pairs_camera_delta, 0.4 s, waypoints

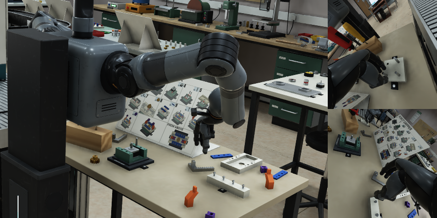R 131 124 1707, -7 95 30, -20 -30 93, 53, tips 17 12 124, 27 81 125, 6 81 125, -13 40 67. L -307 28 2158, -8 95 29, 24 -27 93, 19, tips 17 -29 123, 25 -65 125, 6 -65 125, -13 -40 67. Base. Camera 734, 8 -95 -29

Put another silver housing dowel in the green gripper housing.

R: position x=+0 y=+0 z=+0 grip=+1 thumb thumb_x=+0 thumb_y=+0 thumb_z=+0 index index_x=+0 index_y=-1 index_z=+0 middle middle_x=+0 middle_y=-1 middle_z=+0 ring ring_x=+0 ring_y=+0 ring_z=-1 | L: position x=+0 y=+0 z=+0 grip=-12 thumb thumb_x=+0 thumb_y=-6 thumb_z=+1 index index_x=-1 index_y=+8 index_z=+0 middle middle_x=+0 middle_y=+8 middle_z=+0 ring ring_x=+0 ring_y=+0 ring_z=-1 | base forward=+0 left=+0 turn_left=+0.0
